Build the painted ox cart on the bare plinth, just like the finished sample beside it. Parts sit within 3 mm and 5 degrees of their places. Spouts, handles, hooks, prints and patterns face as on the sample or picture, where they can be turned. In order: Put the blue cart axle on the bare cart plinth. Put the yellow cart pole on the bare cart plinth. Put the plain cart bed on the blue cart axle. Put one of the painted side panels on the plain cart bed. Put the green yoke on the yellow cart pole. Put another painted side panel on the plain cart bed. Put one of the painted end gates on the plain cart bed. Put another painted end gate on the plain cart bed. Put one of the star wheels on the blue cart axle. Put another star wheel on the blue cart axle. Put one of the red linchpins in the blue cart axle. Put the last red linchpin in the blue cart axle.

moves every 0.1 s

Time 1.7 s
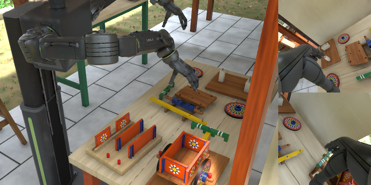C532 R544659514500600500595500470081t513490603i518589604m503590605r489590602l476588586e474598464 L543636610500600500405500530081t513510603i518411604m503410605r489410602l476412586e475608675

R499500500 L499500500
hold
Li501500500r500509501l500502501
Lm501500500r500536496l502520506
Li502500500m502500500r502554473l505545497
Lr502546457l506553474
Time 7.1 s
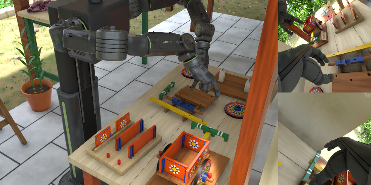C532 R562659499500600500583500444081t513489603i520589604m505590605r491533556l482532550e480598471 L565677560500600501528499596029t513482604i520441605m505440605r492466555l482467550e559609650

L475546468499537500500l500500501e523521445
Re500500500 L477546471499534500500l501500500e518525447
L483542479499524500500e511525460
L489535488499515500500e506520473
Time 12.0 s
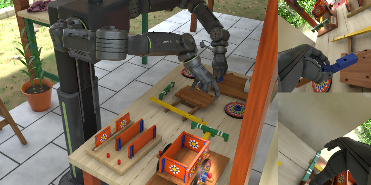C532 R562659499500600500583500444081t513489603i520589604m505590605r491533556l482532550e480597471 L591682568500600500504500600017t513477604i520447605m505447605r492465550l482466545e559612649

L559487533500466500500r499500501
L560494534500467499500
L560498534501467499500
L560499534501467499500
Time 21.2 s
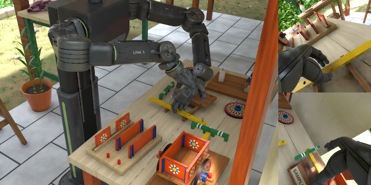C532 R545655485500600500599500485081t513489603i520589604m505590605r491533556l482532550e454598456 L544709543482597516567500574021t513478604i520445605m505443605r491466555l482467550e565630615

Lt500497500i500505500m500504500
Li500505500m500504500
L499501501t500497500i500505500m500504500
Lt500502500i500501500m500504500
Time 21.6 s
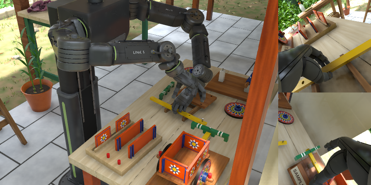C532 R545655485500600500599500485081t513489603i520589604m505590605r491533556l482532550e454598456 L544710542482597516567500574016t513477604i520449606m505448605r491466555l482467550e565631615

Lm500504500
Li500499499m500505500
Lt501494499i500503499m500500499
Lt501489498i499506499m500501499r500500498l500500499
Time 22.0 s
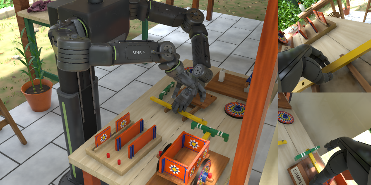C532 R545655485500600500599500485081t513489603i520589604m505590605r491533556l482532550e454598456 L544710543482597516567500574016t513478604i520449605m505450605r491466555l482467550e565631615

Lt501485496i499507498m500502498l500500498
Lt501488497m500504498r500500497
Li499507498m500505498l501500498
Lr500500498l501500498
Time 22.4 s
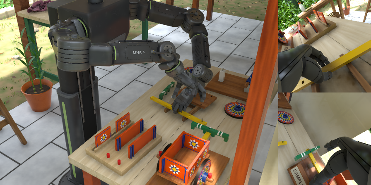C532 R545655485500600500599500485081t513489603i520589604m505590605r491533556l482532550e454598456 L544710543482597516567500574014t513476604i520450605m506449605r491466552l482467547e565631615

Lr500500498
L500499500t501490498i499506498m499504499r500500498l500500498
L500491501500501500500t501492498i499505498m499503499r500500498l500500498
L500482503499502500500t501494499m500502499r500500498
L501472511499508500500t501495499i500504499r500499498l500499499
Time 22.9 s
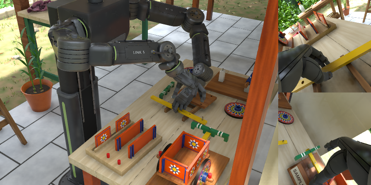C532 R545655485500600500599500485081t513489603i520589604m505590605r491533556l482532550e454598456 L544707543483597516568500574014t512476604i520450605m505449605r492466550l482467545e565630616

L502467520499514499500i500503499m500501499r500499499
L504465531498522498500t501496499r500499500l500499500e502479520
L505466539498528498500m500501500r500499501l500500501e501479522
L506467543498531498500r500500502e500479522
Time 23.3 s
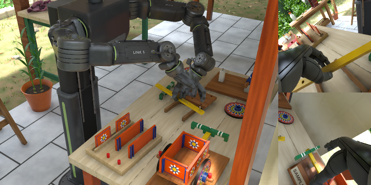C532 R545655485500600500599500485081t513489603i520589604m505590605r491533556l482532550e454598456 L546696551488598517581500558015t513477604i520450605m505449605r492465549l482466545e566624622

L506468545498532498500m500501500l500500502e499479522
L506469544498532498500t501496500e499474519
Re500501500 L506471542498530498500r500500501l501500501e498470516
L505476534499525498500t501497499e498470510
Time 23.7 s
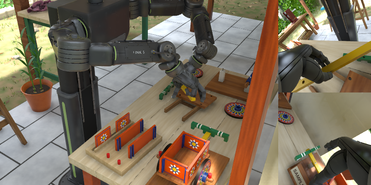C532 R545655485500600500599500485081t513489603i520589604m505590605r491533556l482532550e454598456 L549686566497599516597499526015t513477605i520450605m505449605r492465551l482466546e566616629

L503482526500519499500i499502500e498475507
L501490516l500501501e499485502
L500495508500506500500e499492501
L500499503500502500500r500500501
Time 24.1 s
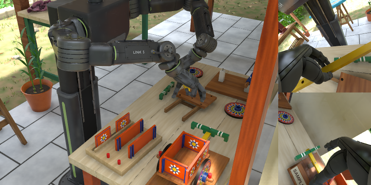C532 R545655485500600500599500485081t513489603i520589604m505590605r491533556l482532550e454598456 L550681572501599516600498510016t513477604i520450606m505449605r492465552l482467547e565609631

Li500503499
hold
L499500500
B497497500
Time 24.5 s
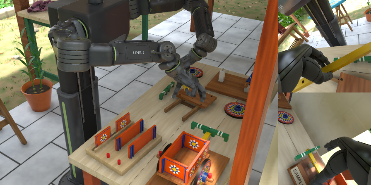C532 R545655485500600500599500485081t513489603i520589604m505590605r491533556l482532550e454598456 L550681572501599516600498509015t513477604i520450606m505449605r492465552l482467547e565609631

B488489500
B476478501
B467470501
B465468500
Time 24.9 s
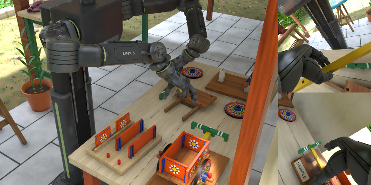C532 R534655484500600500599500485081t513489603i520589604m505590605r491533556l482532550e442598454 L538681571501599516600498509015t513477604i520450606m505449605r492465552l482467547e553609630

B469472500
B479481501
hold
hold
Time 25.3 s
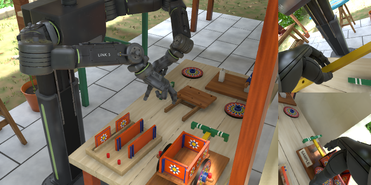C532 R519654481501600501599500485081t513489603i520589604m505590605r491533556l482532550e430598453 L524680569501599516600497509015t513477604i520450606m505449605r492465552l482467547e540609628

hold
hold
hold
hold
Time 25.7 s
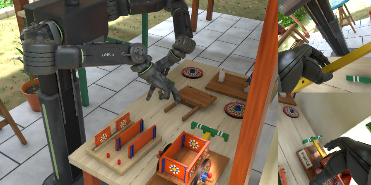C532 R521655482500600500599500485081t513489603i520589604m505590605r491533556l482532550e431598453 L526681569501599516600498509015t513477604i520450606m505449605r492465552l482467547e541609628

hold
hold
hold
hold
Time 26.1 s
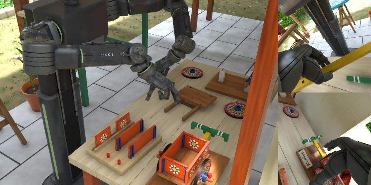C532 R521655482500600500599500485081t513489603i520589604m505590605r491533556l482532550e431598453 L526681569501599516600498509015t513477604i520450606m505449605r492465552l482467547e541609628

L499500501500499500500
L503500502500493500500
L508500503500485499500
L513499504501475499500
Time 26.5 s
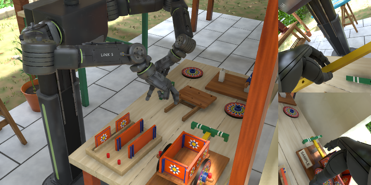C532 R521655482500600500599500485081t513489603i520589604m505590605r491533556l482532550e430598453 L527681569500599516599497516015t513477604i520450606m505449605r492465552l482467547e540609630

L517498506501468498500
L520497507501464499500e490499530
L521497508500463498500e489498529
L522497508501463499500
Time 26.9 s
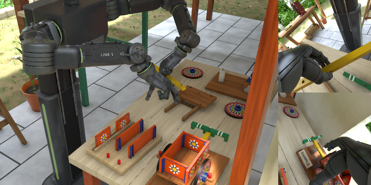C532 R521655482500600500599500485081t513489603i520589604m505590605r491533556l482532550e430598453 L533680571495599517585496552015t513477604i520450606m505449605r492465552l482467547e538609639

L524497508501462498500
L525498509501462499500
L527498510501462499500
L528498511501463499500
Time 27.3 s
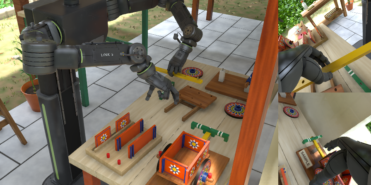C532 R521655482500600500599500485081t513489603i520589604m505590605r491533556l482532550e430598453 L542679574489598514555494583015t513477604i520450606m505449605r492465552l482467547e533610649

L528498511501463499500
L529498511502463499500
L529498512502462500500
L530499512502462500500
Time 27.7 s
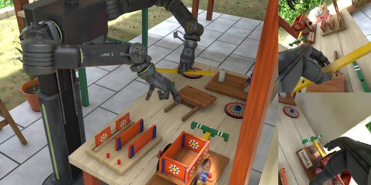C532 R521655482500600500599500485081t513489603i520589604m505590605r491533556l482532550e430598453 L551678577484598511515492599015t513477604i520450606m505449605r492465552l482467547e529611656

L530499513501462500500
L531500512501463500500
L532499513501463500500
L532500513501462500500
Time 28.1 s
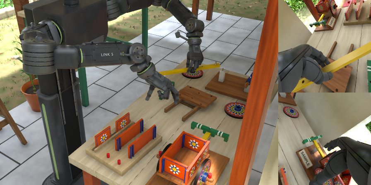C532 R521655482500600500599500485081t513489603i520589604m505590605r491533556l482532550e430598453 L562678581480598504472490595015t513477604i520450606m505449605r492465552l482467547e526612660

L532500513501462500500
L532501513501462500500
L532501514501462501500
L533501514501462501500
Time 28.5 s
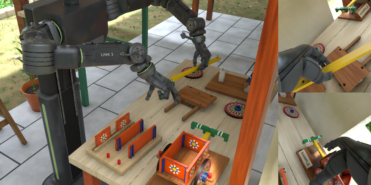C532 R521655482500600500599500485081t513489603i520589604m505590605r491533556l482532550e431598453 L573678585479598497434488574015t513477604i520450606m505449605r492465552l482467547e524612662

L533501514501462501500
L533502514501463501500
L533502514501463501500
L533503514501462501500
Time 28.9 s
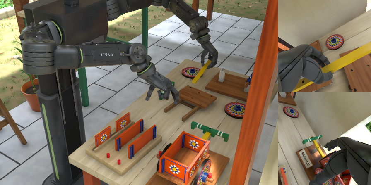C532 R521655482500600500599500485081t513489603i520589604m505590605r491533556l482532550e431598453 L585678590480597488409486540015t513477604i520450606m505449605r492465552l482467547e526612660

L534503514501462501500
L535503514500462501500
L535503514500462501500
L534503514500462501500
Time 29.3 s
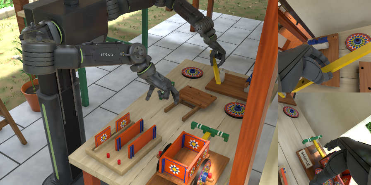C532 R521655482500600500599500485081t513489603i520589604m505590605r491533556l482532550e431598453 L597679594485597480401484498015t513477604i520450606m505449605r492465552l482467547e530611655

L534504514500462501500
L534504514500462501500
L535504513500462501500
L535504513500462501500
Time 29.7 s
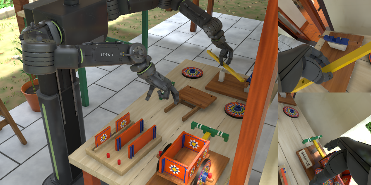C532 R521655482500600500599500485081t513489603i520589604m505590605r491533556l482532550e431598453 L609680598493597475412482456015t513477604i520450606m505449605r492465552l482467547e535611646

L535505513499462501500
L535507513499463501500
L532511512499465501500
L523517508500474500500
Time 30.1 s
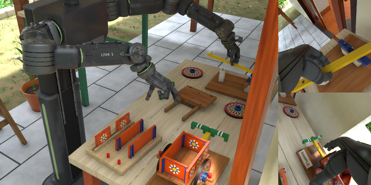C532 R521655482500600500599500485081t513489603i520589604m505590605r491533556l482532550e430598453 L621682603503596473438480424015t513477604i520450606m505449605r492465552l482467547e540615631

L513522504500484500500
L505518502500492500500
L501511501
hold
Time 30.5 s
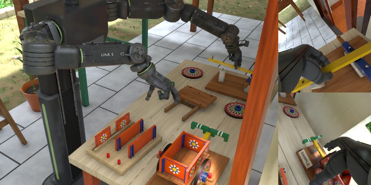C532 R521655482500600500599500485081t513489603i520589604m505590605r491533556l482532550e430598453 L625688604506596473450480416015t513477604i520450606m505449605r492465552l482467547e542620623

hold
hold
hold
L498501500501500499500
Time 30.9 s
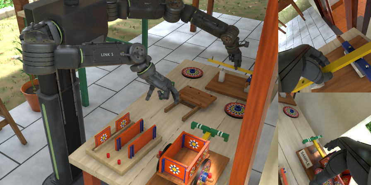C532 R521655482500600500599500485081t513489603i520589604m505590605r491533556l482532550e430598453 L625688604507596473450480416015t513477604i520450606m505449605r492465552l482467547e542620623

L498502499502500499500
L498504499502500499500
L498505499502500499500
L499505499502500499500
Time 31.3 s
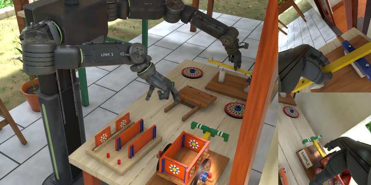C532 R521655482500600500599500485081t513489603i520589604m505590605r491533556l482532550e430598453 L625689604508597475450482415015t513477604i520450606m505449605r492465552l482467547e542620622

L499504500
L499504500
hold
L499503500
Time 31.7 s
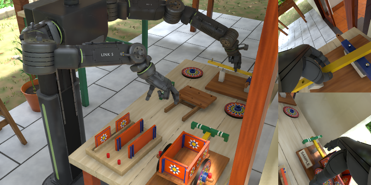C532 R521655482500600500599500485081t513489603i520589604m505590605r491533556l482532550e430598453 L625690604508597476450483415015t513477604i520450606m505449605r492465552l482467547e542621621

L499502501500499500500
hold
L499501501500498499500
L499501500503499498500
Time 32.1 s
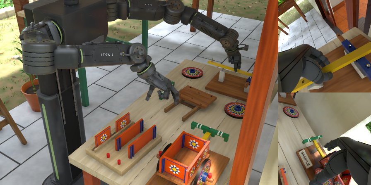C532 R521655482500600500599500485081t513489603i520589604m505590605r491533556l482532550e430598453 L625691604509597476451484414015t513477604i520450606m505449605r492465552l482467547e542622621

L498503499506499496500
L497503498510500494500
L497504497512501492500
L497505497511501492500
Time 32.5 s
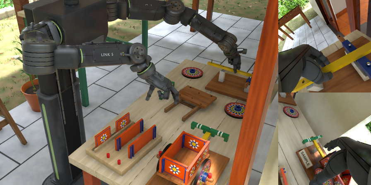C532 R521655482500600500599500485081t513489603i520589604m505590605r491533556l482532550e430598453 L625692604515598487450497413015t513477604i520450606m505449605r492465552l482467547e542621620

L497506498509501492500
L497506499506501493500
L498506500503501495500
L498505501500500497500
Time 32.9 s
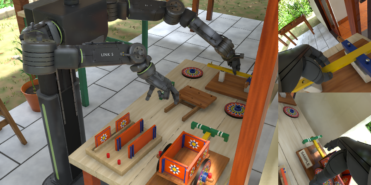C532 R521655482500600500599500485081t513489603i520589604m505590605r491533556l482532550e430598453 L625694603523597493449506414015t513477604i520450606m505449605r492465552l482467547e542622620

hold
hold
L499501500
hold
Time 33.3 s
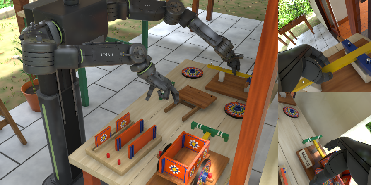C532 R521655482500600500599500485081t513489603i520589604m505590605r491533556l482532550e430598453 L625695604523597493450506414015t513477604i520450606m505449605r492465552l482467547e542622620

hold
R499495500t500503501i500495501m500497500 Lt500498500i499502499m500501500
R499489500t500508501i500489501m500492500 L499499500t500499500i500501500m500501500
R499486500t500511501i500486501m500488500 L499498501t500501500i500499500m500499500
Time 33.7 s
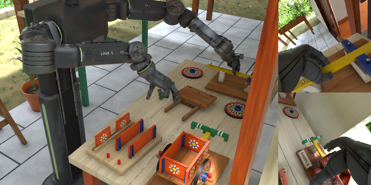C532 R521653482500600500599500485076t513494604i520581606m505585605r491533556l482532550e430598453 L625694603523597493450505414016t513478604i520450606m505449605r492465552l482467547e542622620

R499487501t500512500i500488500m500488500 L498496501t500501500m500498500
R499491501t500511500i500496500m500488500 L498488500t500502500i500498500m500497500
Rt500505500i500496500m500495500 L496479498500501500500t500499500i500501500m500500499
Rt500505500m500495500 L488474488500505500500t500503500i500496500m500496500
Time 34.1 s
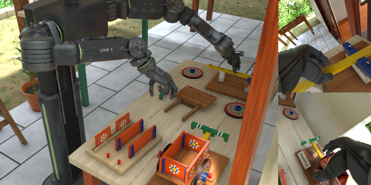C532 R521650482500600500599500485055t513505605i520573606m505573605r491533556l482532550e430596453 L624690603523597493449506414018t512479604i520449606m505447605r492465552l482467547e542620622

Rt500506500i500497500m500499500r500501499 L478474477499509500500t500508500i500488500m500491500r500500501l500500501
Rt500502500i500499500m500498500 L468479466499514500500t500514500i500483499m500485500r500500502
Rt500503500i500498500m500498500 L461483459498517501500t500513500i500484500m500486500l500500501
Rt500499500i500499500m500499500 L456487454498519501500t500507500l500500501e496484515
